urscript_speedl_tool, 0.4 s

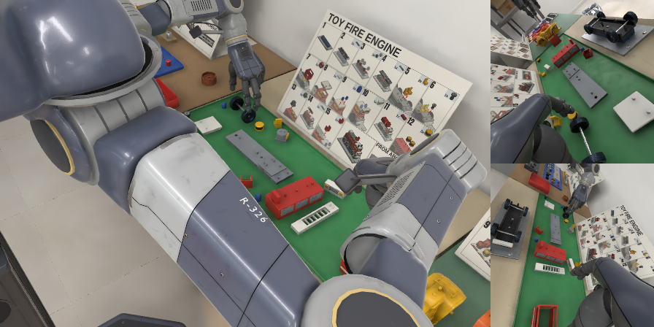R 201 557 484, 0 100 0, -14 0 99, 96, tips 15 -9 124, 24 101 126, 6 103 125, -10 40 66, -22 39 60. L -2 681 994, 0 100 0, -49 0 87, 92, tips 15 8 124, 23 -98 127, 6 -101 126, -10 -40 66, -21 -39 59. Base. Camera 748, 1 68 73, 100 -1 0

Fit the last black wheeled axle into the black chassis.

speedl(in_tool([0.000, 0.000, 0.000, 0.00, 0.00, 0.00]), a=5) # right
rq_move(1) # right
set_thumb([0.000, 0.000, 0.000]) # right
set_index([0.000, 0.000, 0.000]) # right
set_middle([0.000, 0.000, 0.000]) # right
set_ring([0.000, 0.000, 0.000]) # right
set_little([0.000, 0.000, 0.000]) # right
speedl(in_tool([-0.002, -0.001, 0.065, 0.00, 0.00, 0.00]), a=5) # left
rq_move(32) # left
set_thumb([0.000, -0.013, 0.000]) # left
set_index([-0.001, 0.005, 0.000]) # left
set_middle([0.000, 0.009, 0.000]) # left
set_ring([0.000, 0.000, 0.000]) # left
set_little([0.000, 0.000, 0.000]) # left
set_base([0.000, 0.000, 0.000])
